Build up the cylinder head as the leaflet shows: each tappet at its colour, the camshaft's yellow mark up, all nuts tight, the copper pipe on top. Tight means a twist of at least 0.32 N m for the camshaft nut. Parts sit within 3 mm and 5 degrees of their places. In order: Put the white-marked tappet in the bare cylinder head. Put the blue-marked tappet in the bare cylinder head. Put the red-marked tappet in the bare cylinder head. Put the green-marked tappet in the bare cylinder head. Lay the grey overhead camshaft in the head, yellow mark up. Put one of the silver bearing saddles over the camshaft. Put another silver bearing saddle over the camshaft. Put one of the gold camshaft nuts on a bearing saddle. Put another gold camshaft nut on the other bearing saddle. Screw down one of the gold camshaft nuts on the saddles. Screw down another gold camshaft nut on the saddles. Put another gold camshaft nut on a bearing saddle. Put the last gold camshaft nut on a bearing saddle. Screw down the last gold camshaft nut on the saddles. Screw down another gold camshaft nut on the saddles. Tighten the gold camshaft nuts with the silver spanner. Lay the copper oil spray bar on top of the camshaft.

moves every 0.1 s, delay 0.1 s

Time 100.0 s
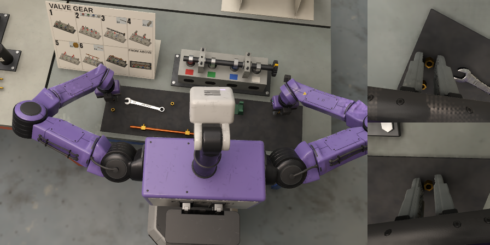C572 R597863380500600500600500509021e643759328 L426863394500600500599500513021e387759338

hold
R500500499500500500479 L500500499500500500479
hold
R500500500
hold
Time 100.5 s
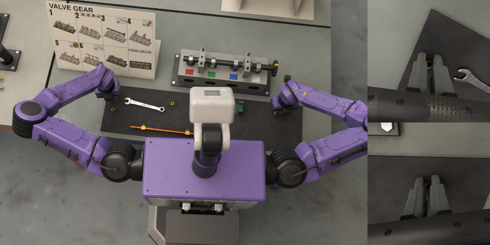C572 R597863380500600500600500509012e643759328 L426863394500600500599500513012e387759338

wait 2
R499485501500499500500 L505486501501498500500
R498470503500496500500 L512473503500495500500
R492452510500487500500 L529465508500487500500
R486446518499475500500 L545467512500479500500
R477446532499459499500 L559470516500472500500
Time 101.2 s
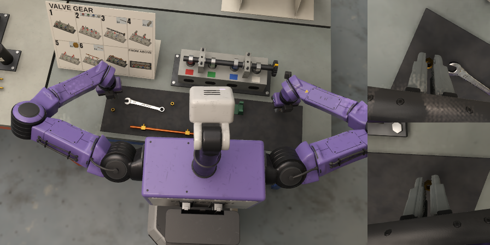C572 R595849382500600501598500521012e643755326 L434853396500600500597500526012e388756340

R470452543499447499500 L565471519500469500500
R464459550500439500500 L568470520500468499500
R462463551500435501500 L569470519500467499500
R461466551500434501500 L569469518500467499500
R462467551500434501500 L570469518500467499500
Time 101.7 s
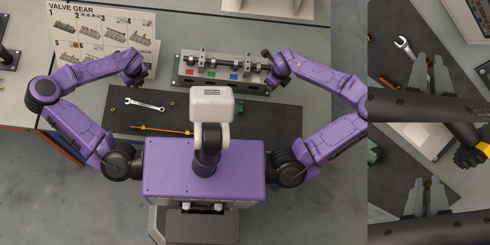C572 R583833400501600500555500583012e629741343 L459841403499600500577501563012e404748357

R462468552500435501500 L570469519500467499500
R463469551500436501500 L569469519500467499500
R467473545501443501500 L569469519500467499500
R473480537501452500500 L568469519501467499500
R482494525501467500500 L567470518501468499500
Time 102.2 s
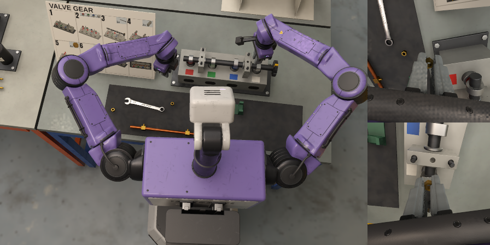C572 R567819423500600500460500592012e613738357 L492827411500600500534501594012e425743370

R489507515500479500500 L564472517501470500500
R495511507 L556477515500474500500
L546483512500478499500
R500502501501499500500 L531497509500485499500
L519507505501490499500
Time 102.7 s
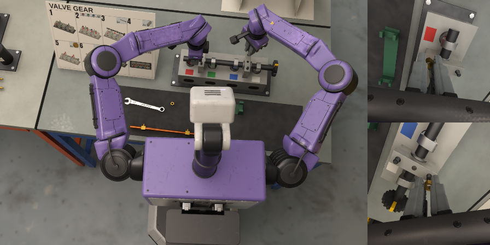C572 R564821427500600500444500583012e609740361 L514818417499600499498501600012e445742375

L508511503
hold
hold
hold
hold
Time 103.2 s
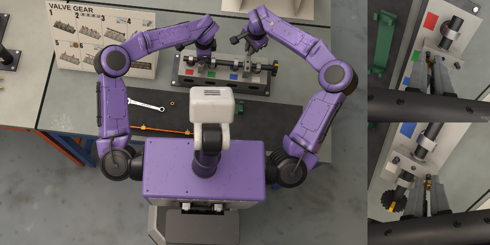C572 R564821427500600500444500583012e609740361 L517821418500600500492500600012e448744376

L500500499
R499501499 L499501498
R499502499 L499503498
R499504499 L499504499
R500505499 L500505500
R500505499 L500506500
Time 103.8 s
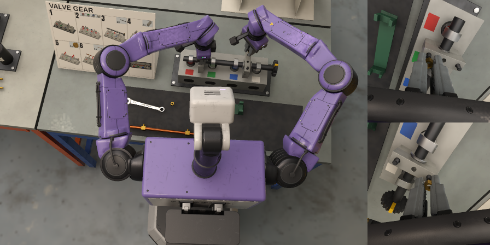C572 R564822427500600500444500583012e609741361 L517822417500600500492500600012e447744376

R500505500 L500506500
R500505500 L500506500
R500505500 L500505500
R500505500 L500505500
R500505500 L500505499
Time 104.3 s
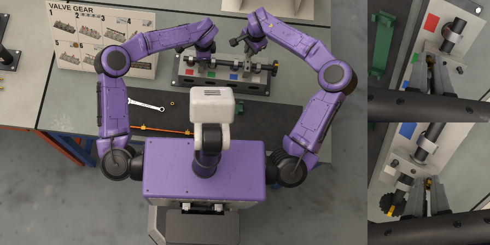C572 R564824427500600500444500583012e609742362 L517825417500600500493500600012e447746376

R500505500 L500506499
R500504500 L500505499
hold
R500501499
hold
hold
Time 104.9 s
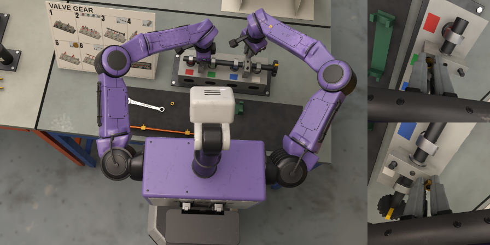C572 R564826427500600500444500583012e609742362 L517826417500600500493500600012e447746377

L500500500
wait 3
R500500499500525500500 L500500499500522500500
R500500499500549500500 L499501499500544500500
R500500499499569500500 L499501499500561500500
R500500499500573500500 L499501499500565500500
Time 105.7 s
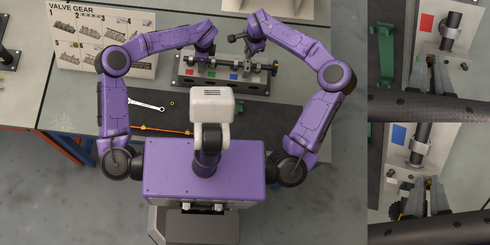C572 R564826427500600500495500600012e609742362 L517826418500600500541500591012e447747377

R500500499500574500500 L499501499500565501500
R500500499500574500500 L499501499500566501500
R500500499500574500500e496496500 L499501499500566501500
R500500499499574500500 L499501498500566500500
R500500499499574500500 L499501498500565500500
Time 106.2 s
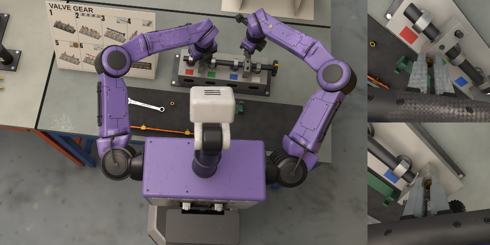C572 R564826427500600500580500559012e608741362 L517826418500600500596500527012e447747377

R500500498500574500500 L499501498500565500500
R500500498500574500500 L499501498500565501500
R500500498500574500500 L499501498500566501500
R500500498499574500500e495494500 L498501498500566501500
R500500498499573500500 L498501498499566500500
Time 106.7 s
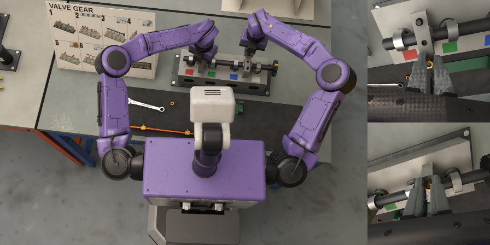C572 R564826427500600500589500455012e607740362 L517826418500600500576500435012e447747377

R500500498499573500500 L498501498499566500500
R499500498499573500500 L498501499500565500500
R499500498499574500500 L498501499500565500500
R499500499499574500500 L498501499500565501500
R499500499499574500500 L498501499500566501500
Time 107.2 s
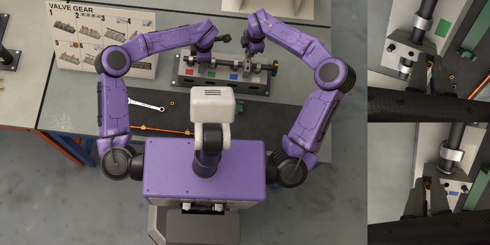C572 R564826427500600500490500401012e605738362 L518826417500600500479500402012e447748377

R499500499499573500500 L498501499500565501500
R499500499500571500500 L498501499500564500500
R499500499500566500500e492493500 L498501500500559500500
R499500499499552500500 L498501500500547500500
R499500499499536500510 L498501500500532500510
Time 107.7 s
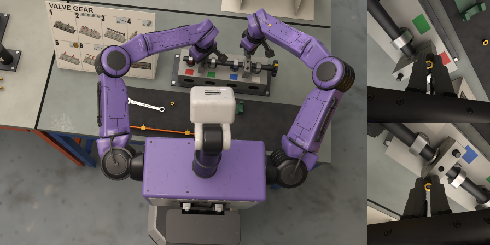C572 R564826427500600500413500451013e603735362 L517826417500600500412500452012e447748377

R499500499500519500508 L498501500500517501508
hold
R500500500500502500500
L500500500500500500500
hold
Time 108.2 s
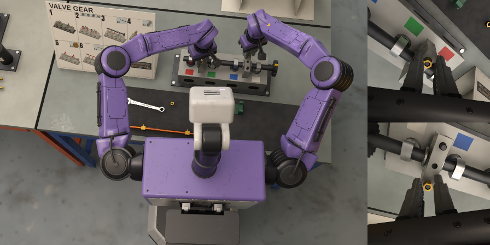C572 R564826427500600500408500461020e602735362 L517826417500600500408500461020e447748377

L500500500
hold
hold
R500500500500475500500 L500499500500476500500
R500500501500451500500 L501499500500452500500e501497499
R500500501500431500500 L501500500500432500500
